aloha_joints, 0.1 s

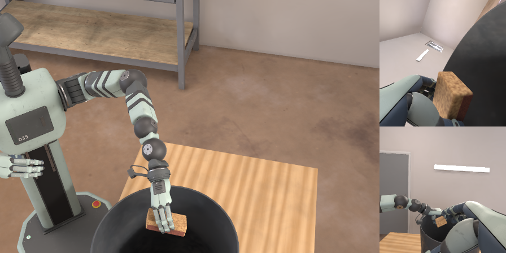R joints 146 48 63 95 12 -36 -7, 486 -62 643, -15 80 -59, 86 40 32, 81, tips 13 -10 103, 18 89 104, 3 90 105, -11 90 102. L joints 125 28 52 62 24 -12 -70, 738 197 468, 46 -1 -89, -78 47 -41, 57, tips 13 -6 105, 17 -75 105, 3 -75 106, -11 -75 102. Torso joints 748. Camera 1346 -90 1552, -59 36 -72, 53 85 -1
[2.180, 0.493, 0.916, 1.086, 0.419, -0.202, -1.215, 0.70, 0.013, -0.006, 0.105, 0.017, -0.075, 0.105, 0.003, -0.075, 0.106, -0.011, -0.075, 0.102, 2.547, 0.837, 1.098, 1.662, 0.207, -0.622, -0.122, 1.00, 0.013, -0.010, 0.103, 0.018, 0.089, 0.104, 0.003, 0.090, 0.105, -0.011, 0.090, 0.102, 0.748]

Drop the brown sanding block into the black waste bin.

[2.179, 0.492, 0.916, 1.081, 0.420, -0.205, -1.216, 0.52, 0.013, -0.019, 0.104, 0.018, -0.071, 0.105, 0.003, -0.069, 0.105, -0.011, -0.073, 0.102, 2.546, 0.836, 1.098, 1.661, 0.206, -0.623, -0.122, 1.00, 0.013, -0.010, 0.103, 0.018, 0.089, 0.104, 0.003, 0.090, 0.105, -0.011, 0.090, 0.102, 0.748]
